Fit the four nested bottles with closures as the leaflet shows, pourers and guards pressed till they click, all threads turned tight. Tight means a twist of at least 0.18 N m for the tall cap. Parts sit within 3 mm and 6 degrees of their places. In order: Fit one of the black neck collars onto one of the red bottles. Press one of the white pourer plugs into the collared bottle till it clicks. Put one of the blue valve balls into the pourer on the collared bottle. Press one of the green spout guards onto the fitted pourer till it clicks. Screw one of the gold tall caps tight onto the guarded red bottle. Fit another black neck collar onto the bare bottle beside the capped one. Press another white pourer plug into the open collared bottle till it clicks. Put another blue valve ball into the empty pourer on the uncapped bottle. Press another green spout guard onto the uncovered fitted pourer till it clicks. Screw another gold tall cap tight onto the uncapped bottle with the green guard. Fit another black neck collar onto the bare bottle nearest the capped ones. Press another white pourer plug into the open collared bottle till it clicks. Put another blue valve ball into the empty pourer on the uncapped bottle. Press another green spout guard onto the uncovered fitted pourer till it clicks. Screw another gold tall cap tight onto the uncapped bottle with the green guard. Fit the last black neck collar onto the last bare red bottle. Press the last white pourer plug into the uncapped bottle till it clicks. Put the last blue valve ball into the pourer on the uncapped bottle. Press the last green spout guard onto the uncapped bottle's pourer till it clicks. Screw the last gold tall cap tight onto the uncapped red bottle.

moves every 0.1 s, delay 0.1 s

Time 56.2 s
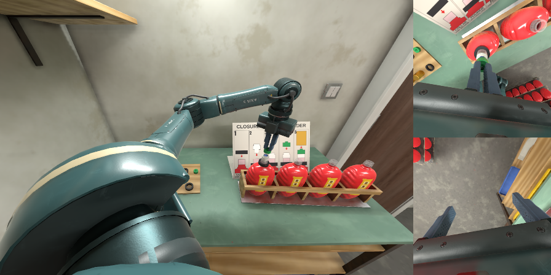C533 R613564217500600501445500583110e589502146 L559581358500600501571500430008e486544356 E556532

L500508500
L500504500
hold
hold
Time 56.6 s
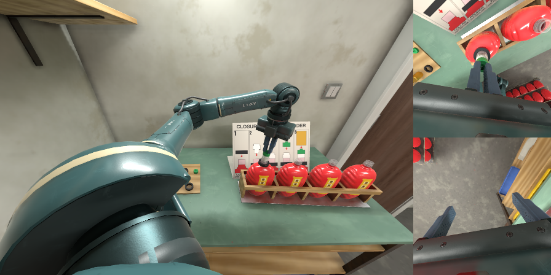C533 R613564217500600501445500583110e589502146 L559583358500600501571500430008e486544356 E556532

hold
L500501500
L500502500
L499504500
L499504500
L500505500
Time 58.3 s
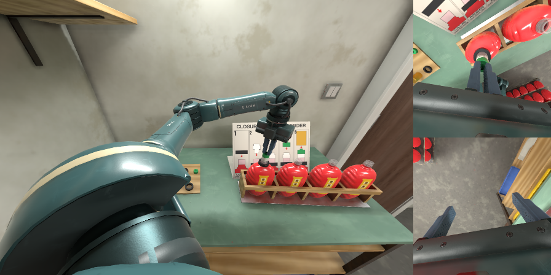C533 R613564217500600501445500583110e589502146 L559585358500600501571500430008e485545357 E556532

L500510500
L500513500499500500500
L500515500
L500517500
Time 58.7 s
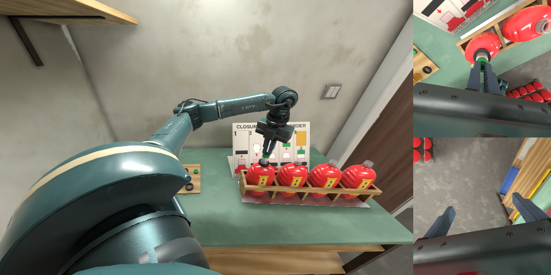C533 R614564217501600501445500583110e590502146 L559585359502600501571500430009e485546357 E556532

L499518500
L499519500
L499520501
hold
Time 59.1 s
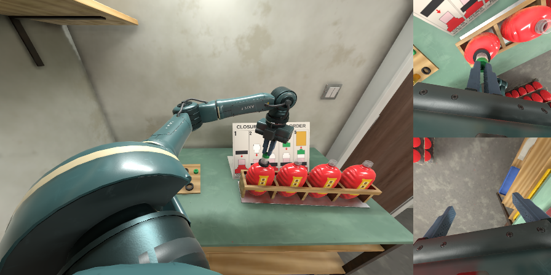C533 R614564218501600501445500583110e590502146 L560585359502600501571499430009e485546357 E556532

hold
L499512500
L499505500499500502510
L500503500
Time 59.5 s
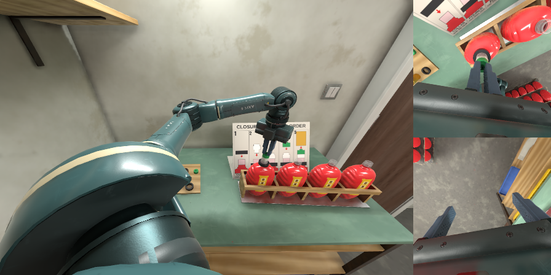C533 R614564217500600501445500583110e589502146 L559585359501600501571500430009e485546357 E556532

hold
hold
L499502501
L499496501
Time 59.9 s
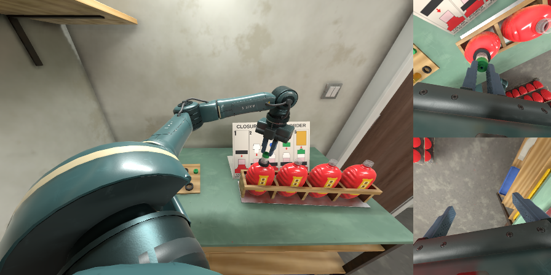C533 R613563217500600501445500583110e589502146 L559585358501600500571500430018e485546357 E556532

L497488501500500500530
L483482505
L466483510500499500500
L453491513
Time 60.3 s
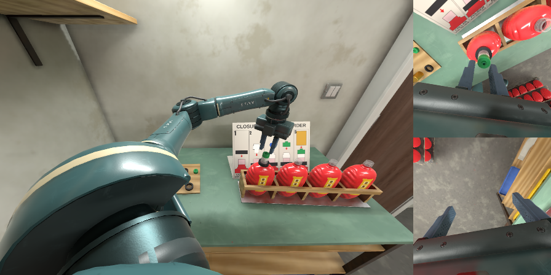C533 R613564217500600501445500583110e589502146 L554580360501600500571500430036e479544357 E556532

L449500514500498500500
L448508515500498500500
L449513515500498501500
L449516514500498501500
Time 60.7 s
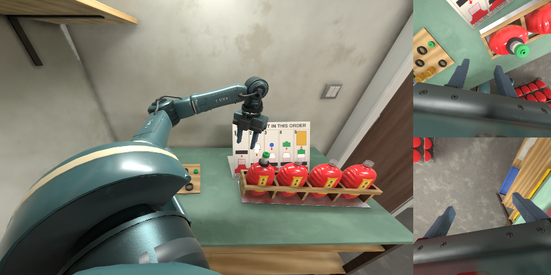C533 R613563217500600501445500583110e589502146 L533581366501600501573500432048e458544356 E556532

L450517514500498500500
L451518514499498500500
L451519514499497500500
L451521514
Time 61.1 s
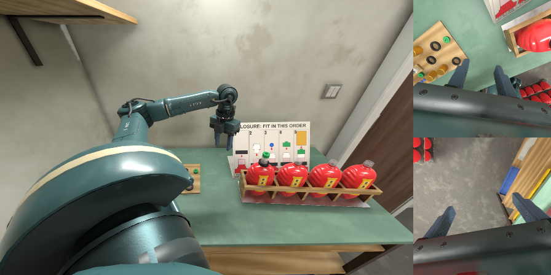C533 R613563217500600501445500583110e589502146 L515587371501600500575500434048e443544352 E556532

L451521514500498501500
L452521514500498501500
L453521514501498500500
L452522514501498500500e474493479
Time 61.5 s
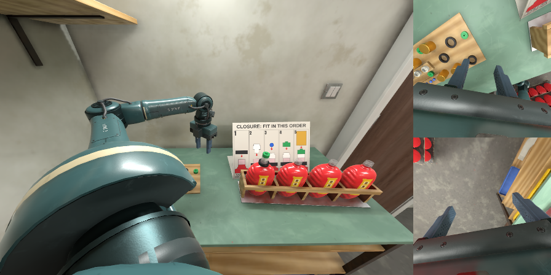C533 R613563217500600501445500583110e589502146 L492597377500600500577500437048e424540341 E556532

L452523514500497500500e477496480
L453523514
L452523514500498500500
L452523513500498501500
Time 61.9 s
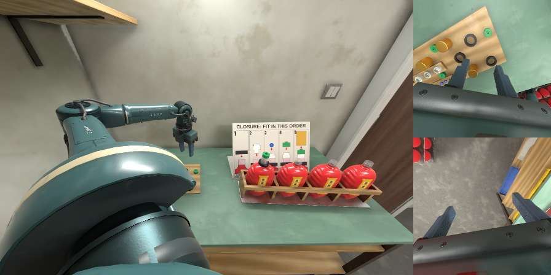C533 R614564217500600501445500583110e589502146 L471607383501600500579500439048e416538333 E556532

L453523513500497500500
L453524513
L452523514500498500500
L453523514501498501500
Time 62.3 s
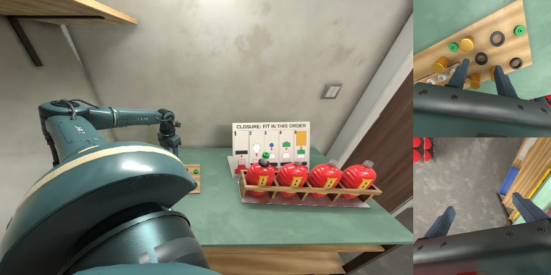C533 R613564217500600501445500583110e589502146 L451617389501600500581499442048e413537329 E556532

L453524514501498501500e499504499
L456522512500498500500e500508501
L462520511500498500500
L471516509500498500500
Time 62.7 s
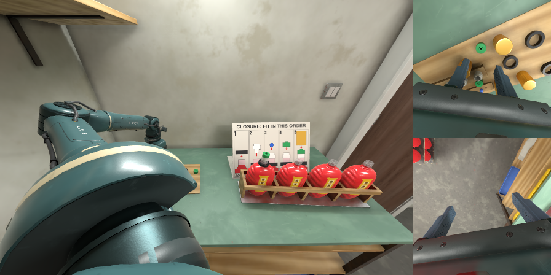C533 R613564217500600501445500583110e589502146 L432626394501600500583500444048e413539330 E556532

L481513506
L490507503501499500500
hold
hold
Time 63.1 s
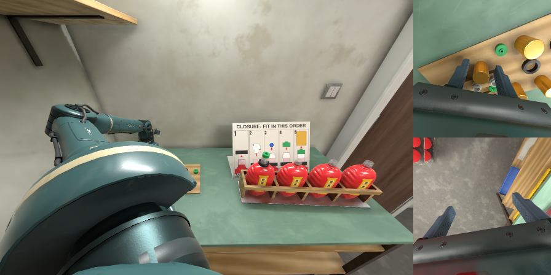C533 R613564217500600501445500583110e589502146 L425631397501600501584500446048e414540331 E556532

hold
L497500492500493500500
L494500484500485500500
L493499482500482500500
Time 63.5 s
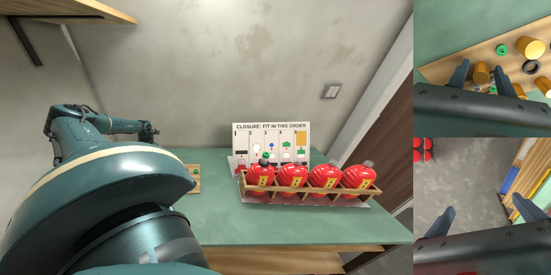C533 R613564217500600500445500583110e589502146 L424631394500600501587500451048e412538329 E556532

L495501485500483500500
L497512491499490500500
L499521496
L500521500500500500500
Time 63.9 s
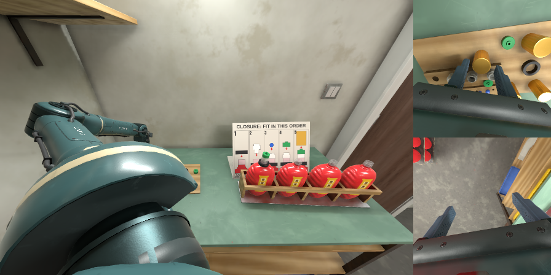C533 R613564217500600501445500583110e589502146 L422633389500600501595500469048e411537327 E556532

L500514501
L500507500
L500504499
L500502500e499503499
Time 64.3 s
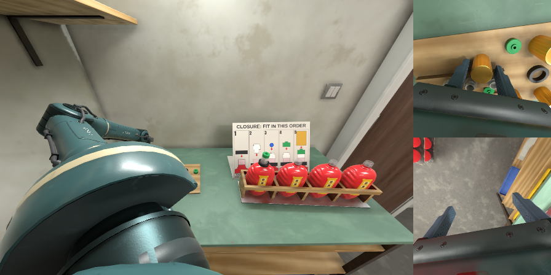C533 R613564217500600501445500583110e589502146 L422639389500600501595500469048e413539330 E556532

hold
hold
L500499500500500500482
hold
